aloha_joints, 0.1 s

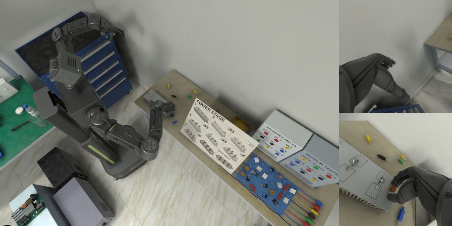R joints 80 68 -97 124 45 -59 64, 483 -238 56, 0 0 -100, 99 10 0, 24, tips 13 20 105, 21 57 105, 5 58 105, -8 34 55, -18 33 50. L joints 144 79 -116 119 89 -81 40, 448 330 313, 0 0 -100, -100 0 0, 81, tips 13 10 103, 18 -89 104, 3 -90 105, -11 -90 102, -24 -88 86. Torso joints 682. Base. Camera 182 -810 1211, 22 42 -88, 82 -57 -7
[2.518, 1.373, -2.017, 2.085, 1.549, -1.411, 0.701, 1.00, 0.013, 0.010, 0.103, 0.018, -0.089, 0.104, 0.003, -0.090, 0.105, -0.011, -0.090, 0.102, -0.024, -0.088, 0.086, 1.405, 1.192, -1.692, 2.167, 0.779, -1.023, 1.118, 0.30, 0.013, 0.020, 0.105, 0.021, 0.057, 0.105, 0.005, 0.058, 0.105, -0.008, 0.034, 0.055, -0.018, 0.033, 0.050, 0.682, 0.000, 0.000, 0.000]

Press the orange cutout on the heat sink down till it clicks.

[2.518, 1.374, -2.018, 2.086, 1.548, -1.410, 0.701, 1.00, 0.013, 0.010, 0.103, 0.018, -0.089, 0.104, 0.003, -0.090, 0.105, -0.011, -0.090, 0.102, -0.024, -0.088, 0.086, 1.403, 1.190, -1.693, 2.166, 0.776, -1.023, 1.120, 0.24, 0.012, 0.024, 0.104, 0.020, 0.055, 0.105, 0.005, 0.054, 0.105, -0.008, 0.034, 0.055, -0.018, 0.033, 0.049, 0.682, 0.000, 0.000, 0.000]
